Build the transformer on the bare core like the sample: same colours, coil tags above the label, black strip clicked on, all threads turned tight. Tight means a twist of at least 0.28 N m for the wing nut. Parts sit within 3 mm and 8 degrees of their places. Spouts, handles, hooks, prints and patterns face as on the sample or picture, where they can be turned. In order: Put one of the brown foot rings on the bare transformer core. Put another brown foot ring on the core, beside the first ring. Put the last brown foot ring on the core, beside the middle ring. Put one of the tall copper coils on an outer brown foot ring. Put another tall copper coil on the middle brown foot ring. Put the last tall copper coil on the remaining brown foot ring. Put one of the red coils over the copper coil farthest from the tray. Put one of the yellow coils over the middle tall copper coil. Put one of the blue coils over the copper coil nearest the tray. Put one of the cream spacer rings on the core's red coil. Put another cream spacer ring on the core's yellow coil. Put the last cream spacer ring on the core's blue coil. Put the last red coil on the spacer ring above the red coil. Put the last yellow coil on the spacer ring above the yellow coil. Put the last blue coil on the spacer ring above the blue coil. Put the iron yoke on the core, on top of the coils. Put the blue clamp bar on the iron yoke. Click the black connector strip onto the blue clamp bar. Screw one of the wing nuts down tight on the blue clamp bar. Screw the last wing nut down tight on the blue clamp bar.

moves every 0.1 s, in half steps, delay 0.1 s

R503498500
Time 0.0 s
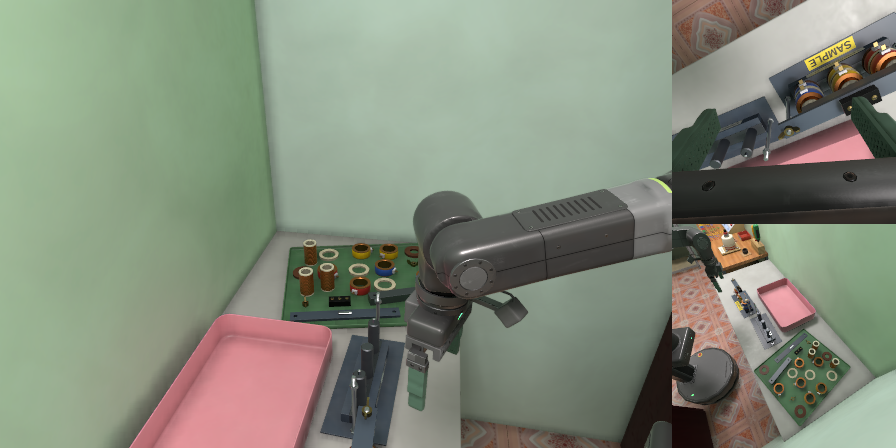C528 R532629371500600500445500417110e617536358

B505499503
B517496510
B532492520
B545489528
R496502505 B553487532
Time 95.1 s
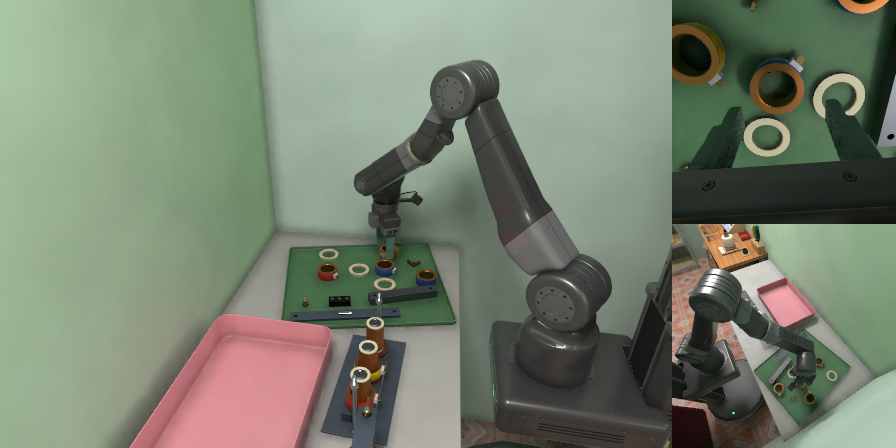C528 R531683540500600499524499403067e562555483

R502528499
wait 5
R500498497
hold
R502498496
hold
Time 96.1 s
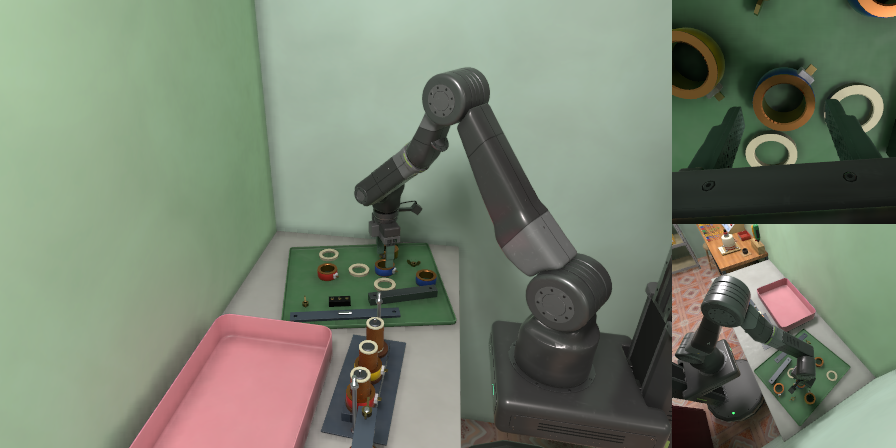C528 R531689541500600500524500403067e559560487

hold
R500512500
R500526500
R500528497
R502522496501500502460
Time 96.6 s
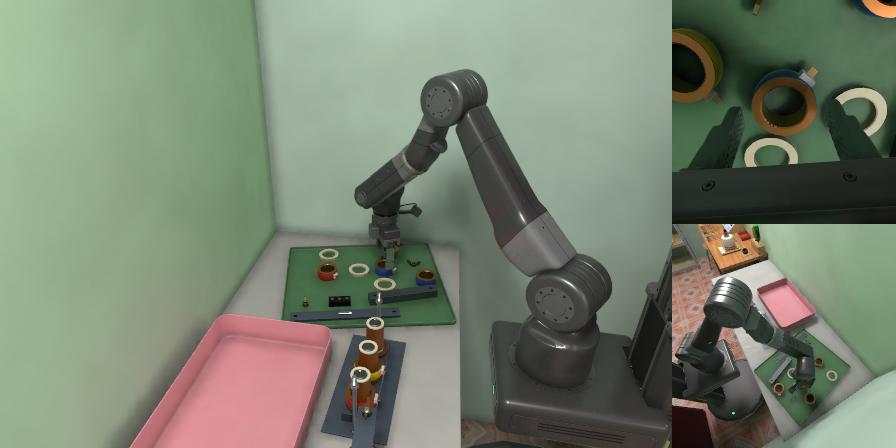C528 R531692541500600500524500403067e557562489

R500512497501500502460
R502506499500500500460
R502502499
R502500499500500500460
R502500499500500500490
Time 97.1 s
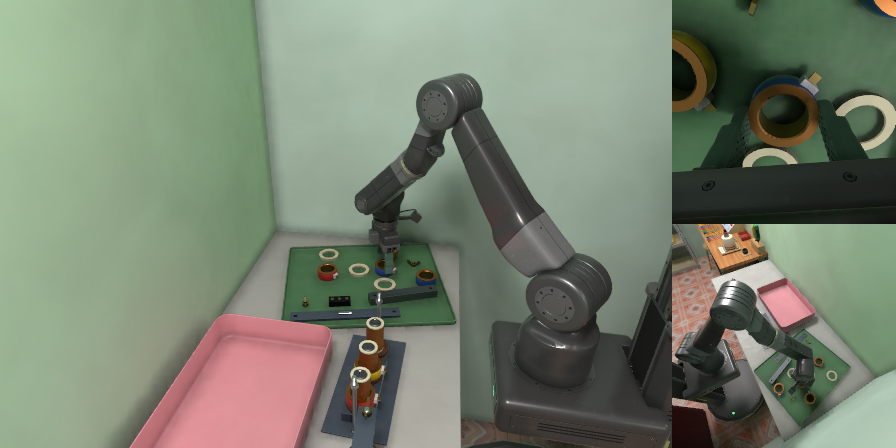C528 R531695541500600500524500403054e556563490

R502500499500500500490
R500500497500500500490
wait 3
R501474494
R501448487
R497426468500498500500
R493418446500496500500
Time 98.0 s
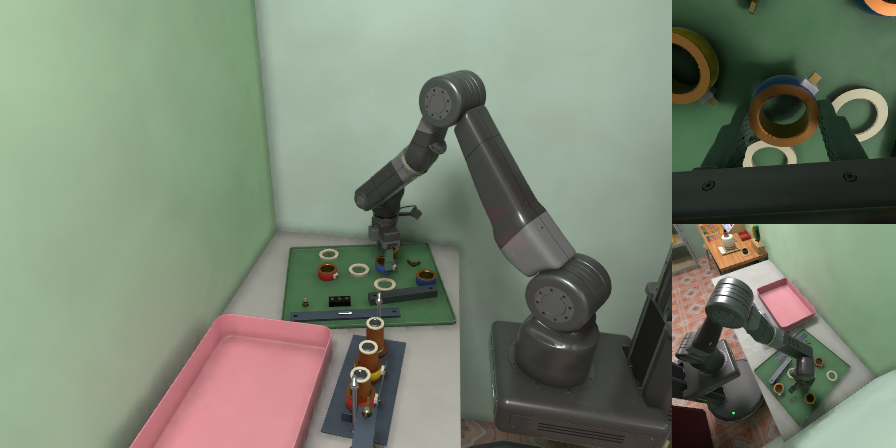C528 R531688539500600500524500403054e560557484

R491420428502494499500
R491430418500492500500
R489438412500490500500
R488442410500492500500
R485448407500492500500
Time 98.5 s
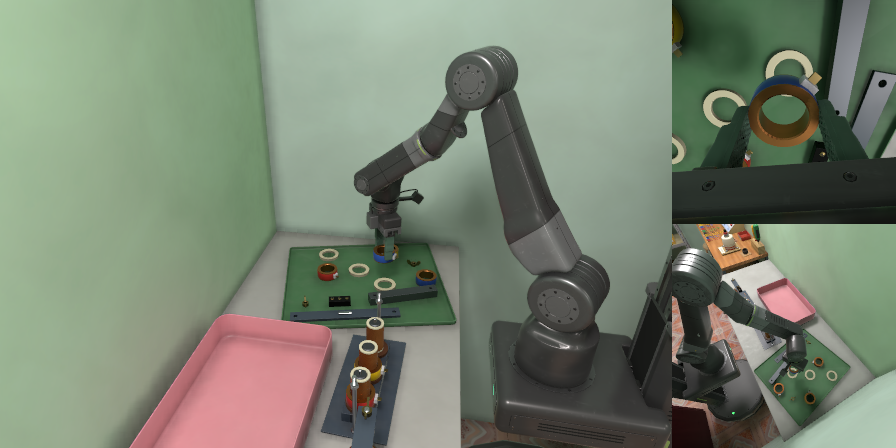C528 R528671522500600500530500405054e566546468

R486452404498492501500
R488454403498490501500
R486458402498490501500
R487464399500490500500
R485468400500492500500
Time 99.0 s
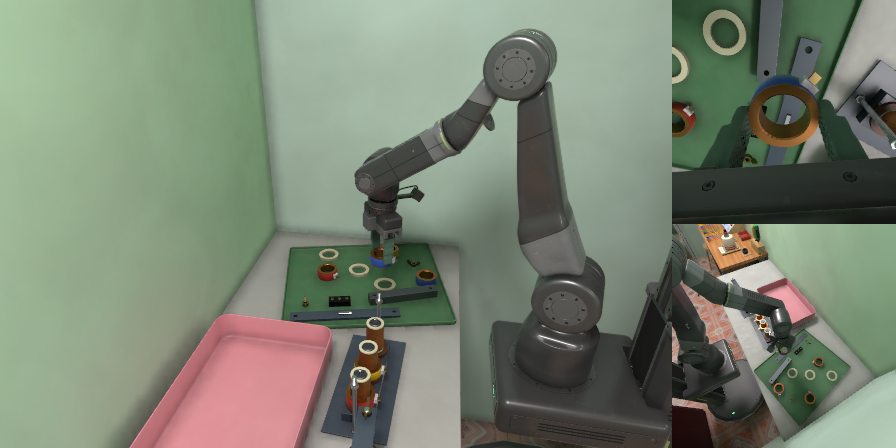C528 R524658494499600501539501408054e578537448

R486472397497492500500
R486480397497490500500
R485490396498490501500
R483504397500490500500
R487528409500492500500
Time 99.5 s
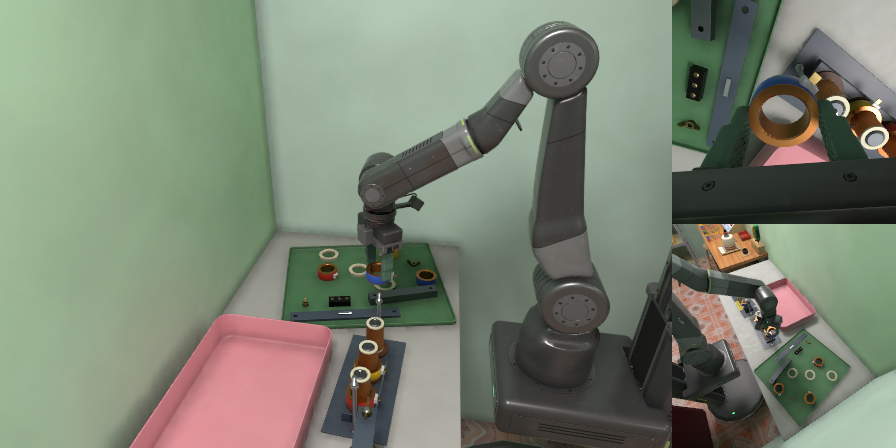C528 R520653469500600500545500411054e585535439

R489548427498494501500
R493556456498496501500
R497550482
R498528497
R500508500
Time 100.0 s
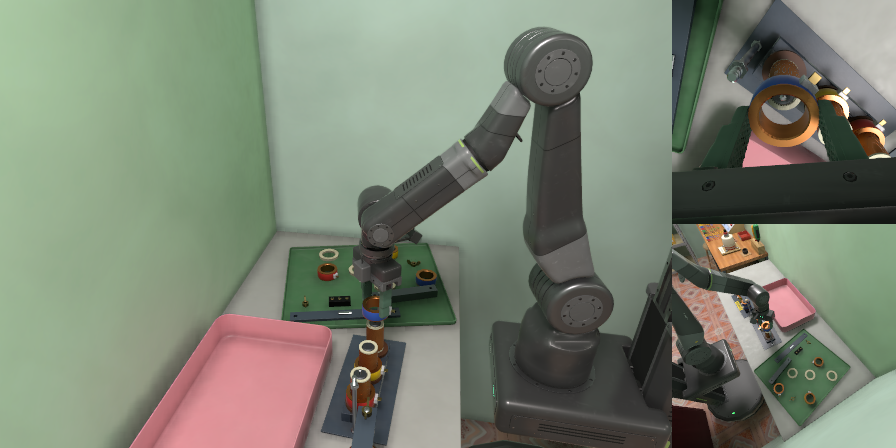C528 R518665453500600500550501413054e576537435

hold
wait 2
R501500502
R502500503
hold
hold
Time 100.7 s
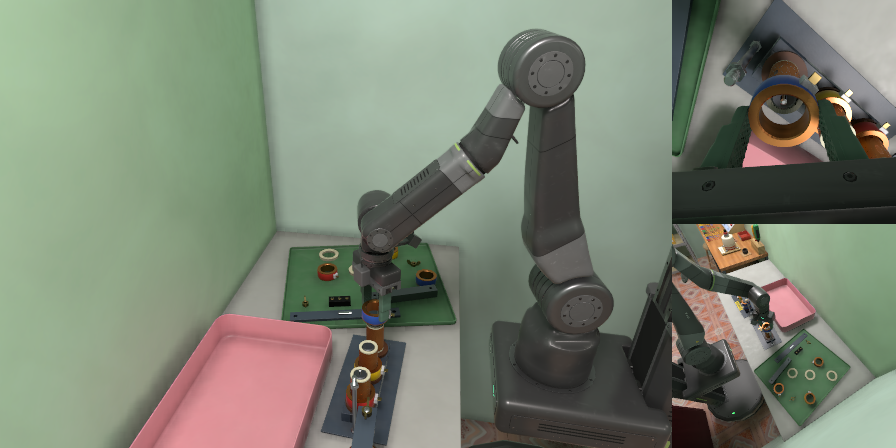C528 R518665454499600500550501413054e576537435

hold
R500508500499498498500
R502518499
R502518499
R502512499
R502508499
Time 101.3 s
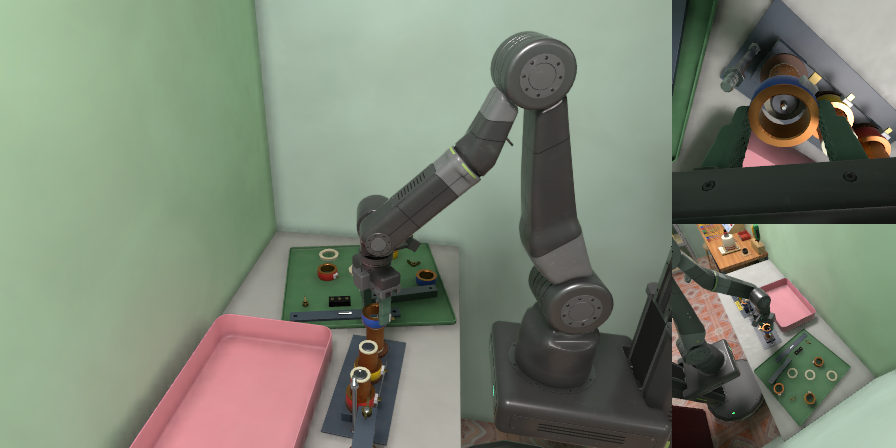C528 R518668453500600500550500414054e573538435

R500508500
R500514500
R503524500
R503536500
R500546500
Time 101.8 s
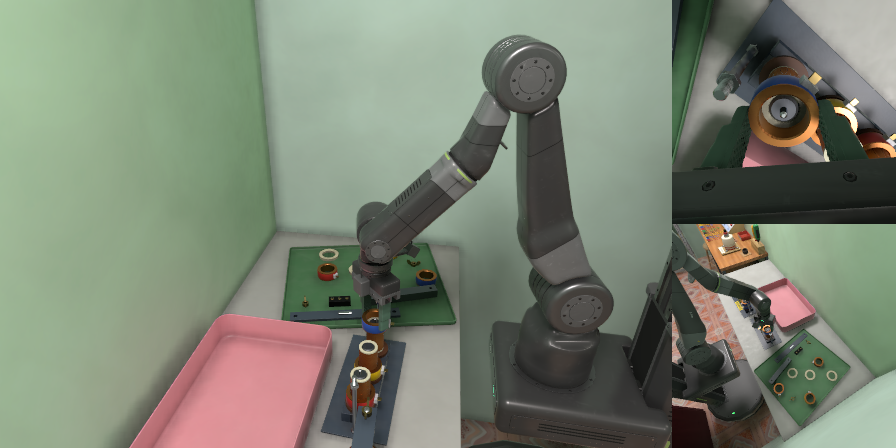C528 R518673453500600500550500414054e567540436

R500552500
R502550499
R503540500
R503528500
hold
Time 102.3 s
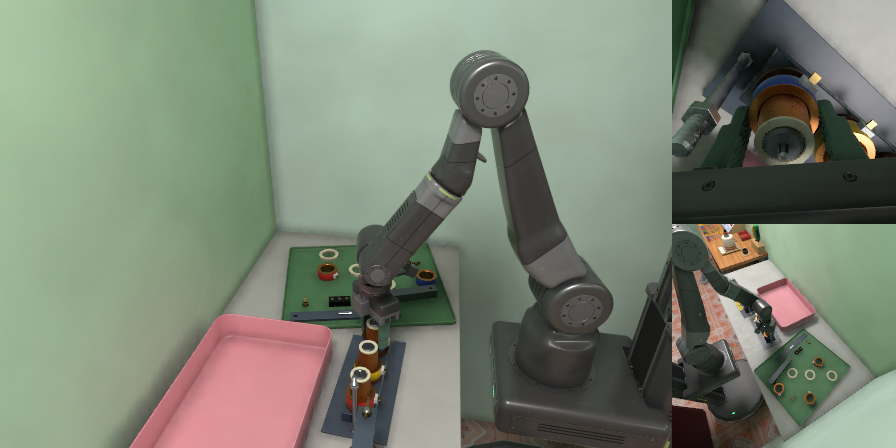C528 R518686453500600500551500414054e556545436

R502502499
hold
hold
R501500502498500501510
R501500502500500500508
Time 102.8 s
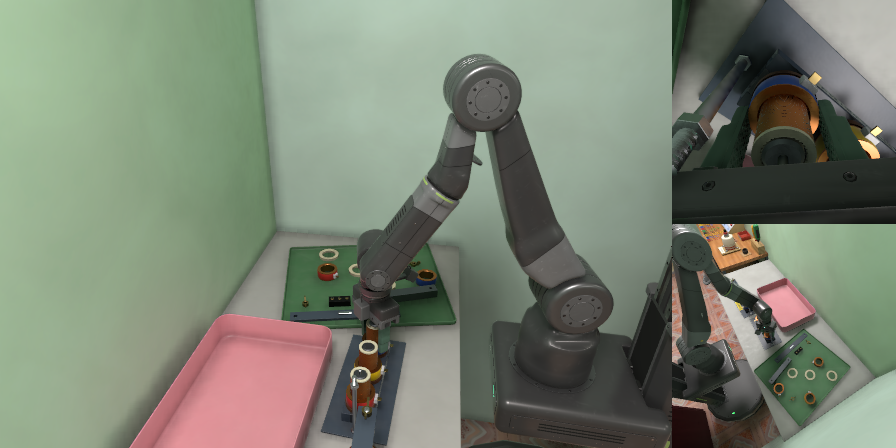C528 R518687453500600499551500414054e556545436

R502500499500500500500
R502500499
hold
hold
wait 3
R500470500
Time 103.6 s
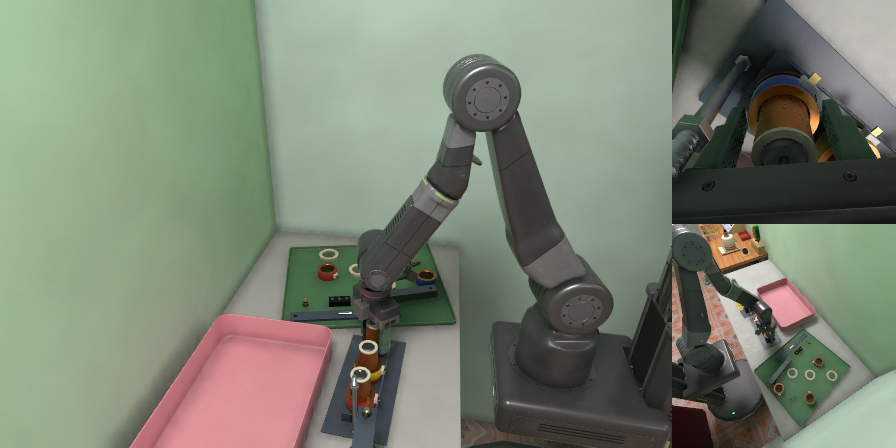C528 R518687453500600499550500414062e555546436

R500438500
R504410502
R504398509
R508400531500496500500
R511414556500492500510
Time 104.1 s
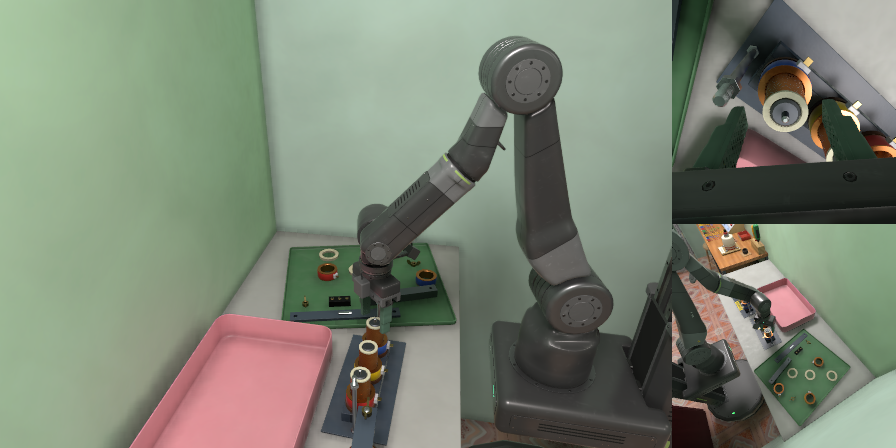C528 R518667455500600500551500414062e576537436

R515444583500490500500
R518474600500490500500
R519500609502488499500
R520518611502486499500
R519532609502488499500
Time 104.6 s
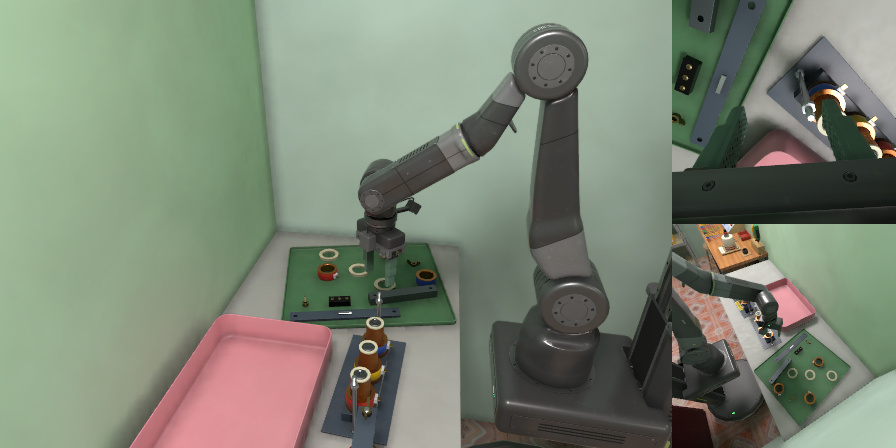C528 R522657476500600499558499419062e581536442

R518542605502488499500
R518552600502488499500
R518558598503488500500
R517566593503490500500
R515572587502490499500
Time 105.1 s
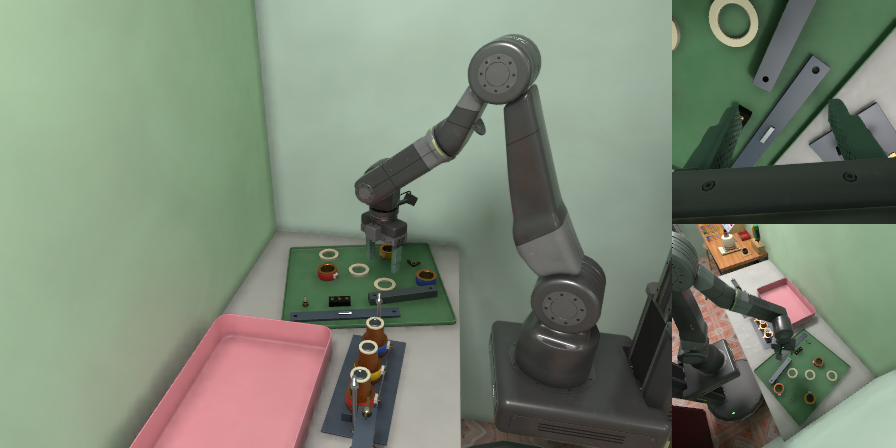C528 R527670506500600499568500426072e567544462

R513580577500490500500
R512584562501492502500
R509574537
R504556517
R502530503
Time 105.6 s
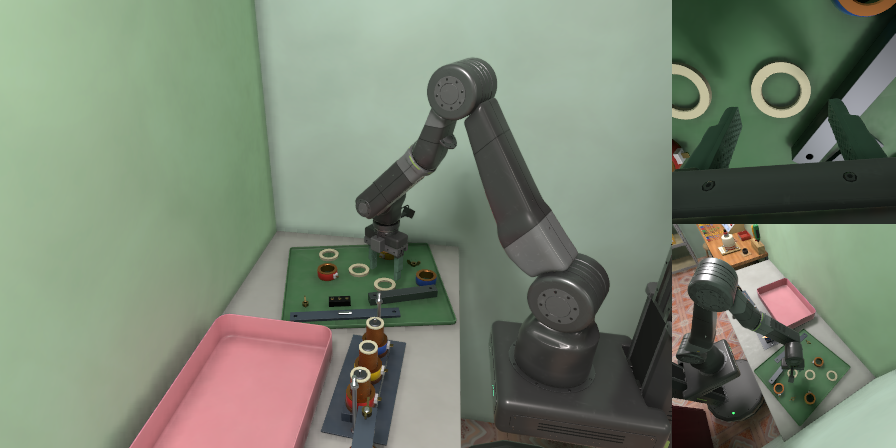C528 R530690522500600499572499431072e556556478

R502510499
hold
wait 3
R502498496
hold
hold
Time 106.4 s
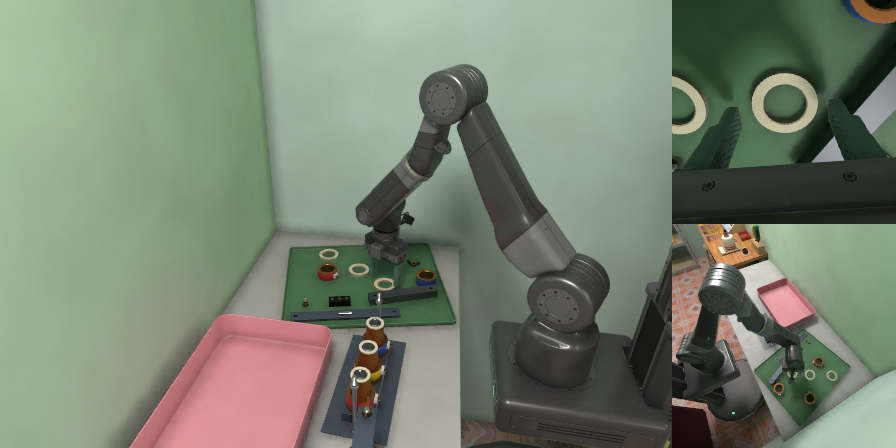C528 R530693523500600500572500431072e556557479

R500498497
hold
R500500497
R502510499
R502520499
R502522499
R502518499500498500460
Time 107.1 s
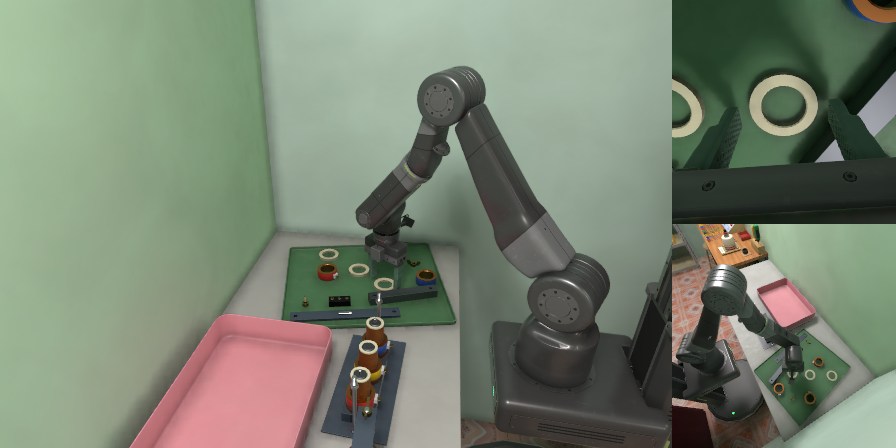C528 R530696522500600500572500431072e554559480

R502510499500498500460
R502504499500500500460
R500500497500500500460
R500500497500500500490
R502500499500500500490
R502500499500500500490
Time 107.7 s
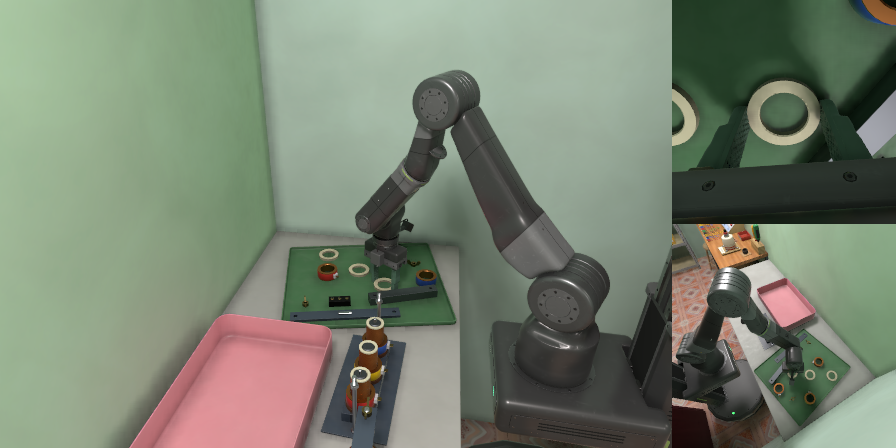C528 R530698523500600499573500431058e553560481

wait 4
R502474496
R501446492
R498418480503502500500
R493408463
R491410445500502500500
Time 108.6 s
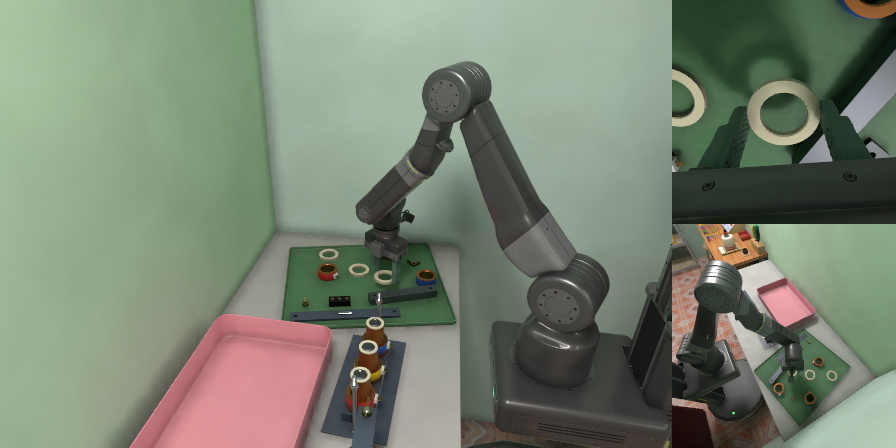C528 R530688521500600500572500431058e558554476

R488418432497504500500
R485428420
R483436411500504500500
R483444407500504500500
R482450405500506500500
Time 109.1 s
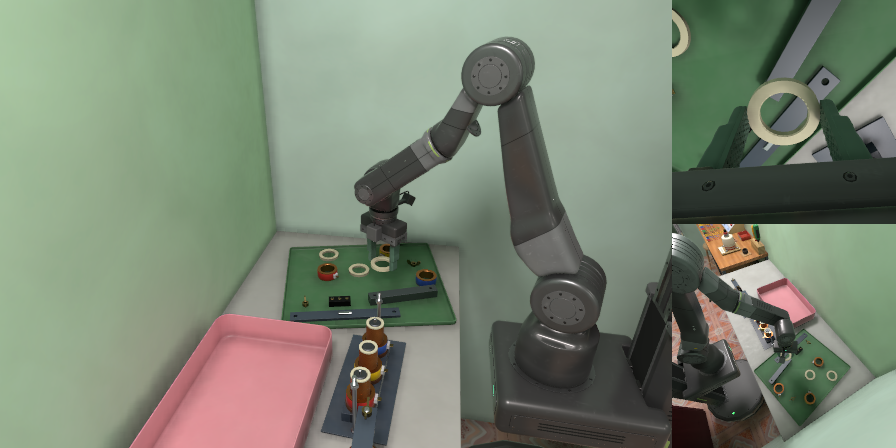C528 R525666500500600501570500428058e572540453

R482458402498506501500
R482462400498504501500
R480466399498504501500
R479472397499506498500
R480478396499506498500
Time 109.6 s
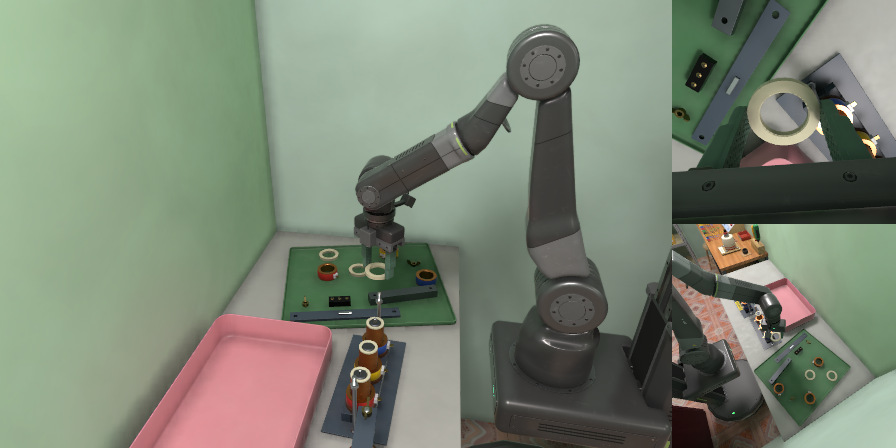C528 R520655474500600501566501425058e582535440

R479482395498506501500
R479486395498506501500
R479492395
R478498393497504500500
R478506393498506501500
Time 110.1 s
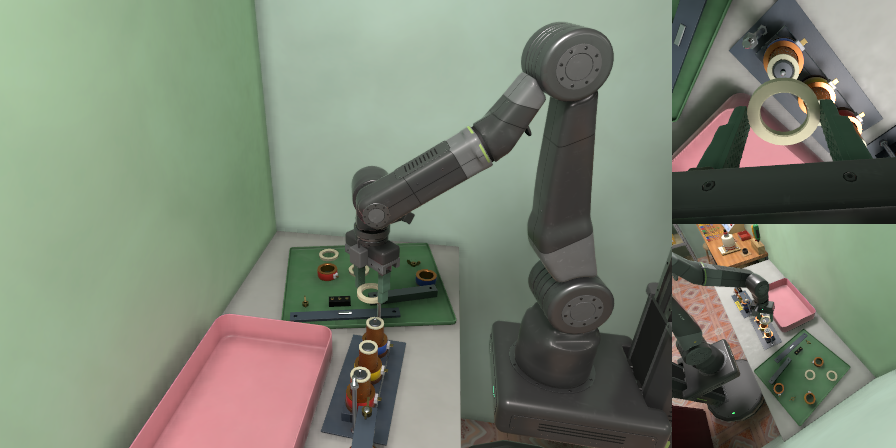C528 R514652446500600501563500422058e584535432

R479516395498506501500
R480526399498506501500
R481546411
R482560427497504500500
R489562457
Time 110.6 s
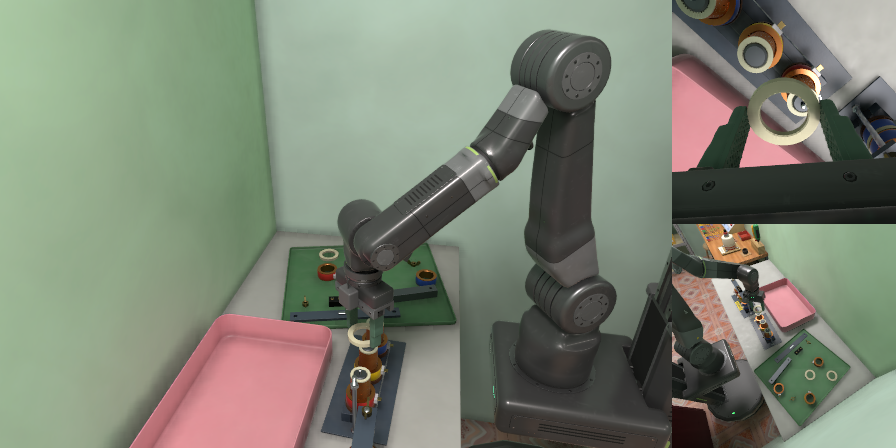C528 R509659420500600501559500419058e575538423

R496552483
R500530497
R503510500
hold
hold
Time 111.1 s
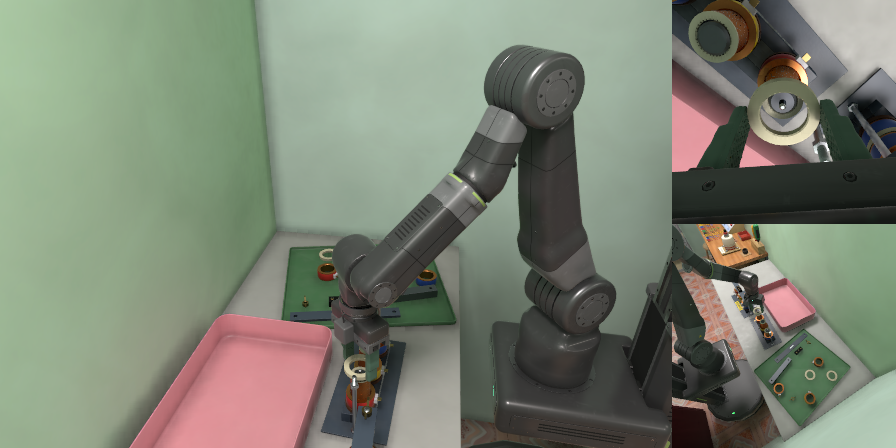C528 R508668416500600500558499418058e569540421

hold
hold
R501500502
R501500504
hold
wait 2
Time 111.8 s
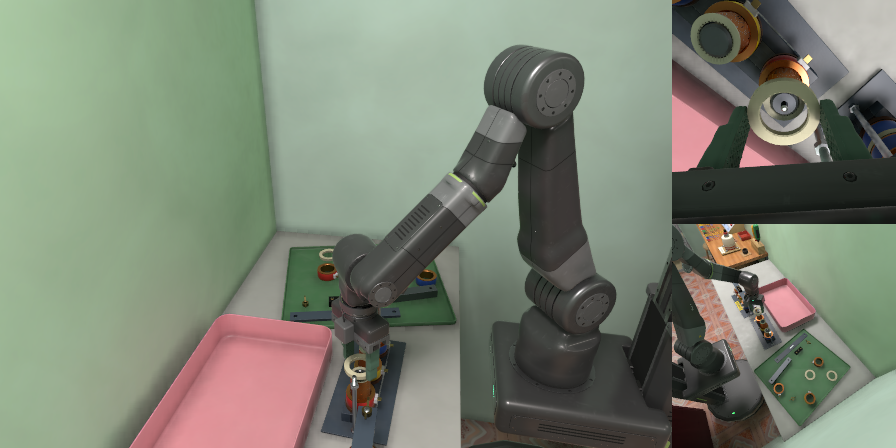C528 R508668416500600500558499418058e569540421

R503508500
R503516500
R503518500
R501512502
R501508502
R501510502
